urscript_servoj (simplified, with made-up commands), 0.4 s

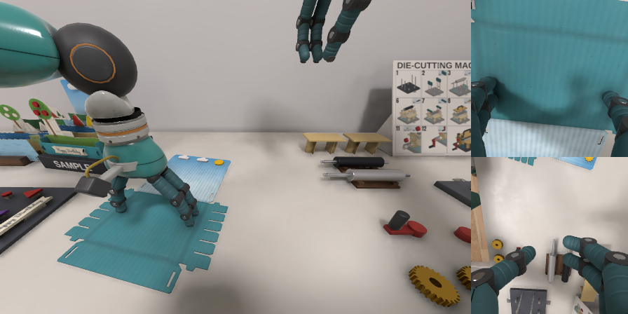R joints 93 69 -58 106 102 -102 68, 439 -221 271, 0 0 -100, 99 -15 0, 31, tips 0 -25 146, 12 24 147, -12 23 147. L joints 81 41 -79 99 77 -79 -37, 432 70 16, -1 -1 -100, 39 92 -1, 126, tips 0 72 145, 12 -70 147, -12 -71 147. Torso joints 472. Base. Head -15 30. Camera 195 -23 249, 84 -22 -50, -26 -97 0
right: servoj([1.6256, 1.2083, -1.0157, 1.8552, 1.7879, -1.7817, 1.1944])
right: rq_move(192)
right: set_thumb([0.000, -0.025, 0.146])
right: set_index([0.012, 0.024, 0.147])
right: set_middle([-0.012, 0.023, 0.147])
left: servoj([1.4137, 0.7103, -1.3773, 1.7286, 1.3504, -1.3746, -0.6438])
left: rq_move(1)
left: set_thumb([0.000, 0.072, 0.145])
left: set_index([0.012, -0.070, 0.147])
left: set_middle([-0.012, -0.071, 0.147])
set_torso([0.472])
set_base([0.000, 0.000, 0.0000])
set_head([-0.2581, 0.5223])

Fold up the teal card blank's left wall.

right: rq_move(191)
right: set_thumb([0.000, -0.025, 0.145])
right: set_index([0.012, 0.023, 0.147])
right: set_middle([-0.012, 0.023, 0.146])
left: servoj([1.4393, 0.7299, -1.3538, 1.7563, 1.3803, -1.4021, -0.6366])
left: rq_move(3)
left: set_thumb([0.000, 0.071, 0.146])
left: set_index([0.012, -0.071, 0.147])
